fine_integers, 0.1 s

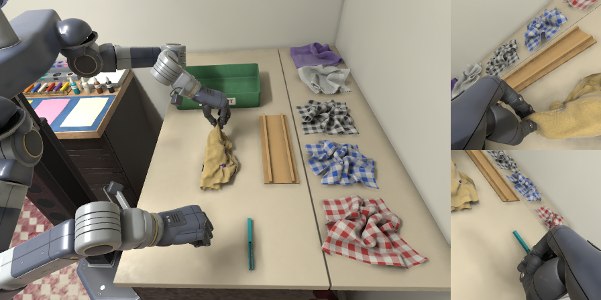R 490 -329 77, 16 9 -98, 86 48 19, 0, tips 22 45 81, 17 49 125, 6 44 75, -10 40 66, -22 39 60. L 519 61 78, 9 1 -100, -99 -8 -9, 0, tips 15 -37 125, 22 -50 126, 8 -51 125, -13 -47 122, -27 -49 109. Base. Camera 602 -637 641, -7 71 -70, 100 4 -7
48953,-32948,7748,15383,26236,2486,0,2164,4482,8074,1717,4873,12484,648,4375,7488,-1023,4030,6623,-2231,3876,6004,51858,6123,7778,-22555,20842,-956,0,1513,-3662,12456,2239,-5021,12568,777,-5051,12549,-1255,-4678,12198,-2714,-4917,10891,0,0,0

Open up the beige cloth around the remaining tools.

48381,-31287,7671,15575,25799,2862,0,2148,4463,8063,1751,4749,12491,629,4386,7389,-1040,4027,6568,-2225,3916,6000,51859,6115,7921,-22376,21043,-944,0,2032,-7633,10344,1824,-2672,11364,523,-3870,11906,-1254,-4723,12195,-2720,-4911,10891,-18,-15,2
